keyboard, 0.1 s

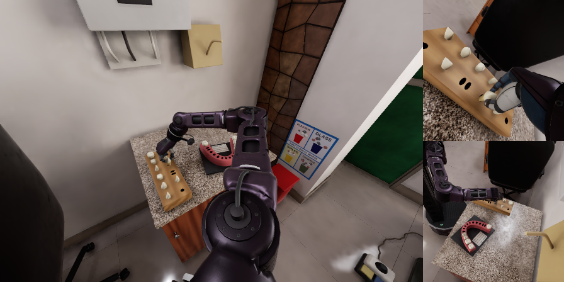R -195 462 438, -6 99 13, -85 2 -53, 7, tips 12 26 104, 13 53 105, 6 38 53, -8 35 47, -18 35 43. Base. Head -69 39. Camera 541, 0 63 78, 100 0 0

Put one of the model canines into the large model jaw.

> d6 r16 w1 e1 x7
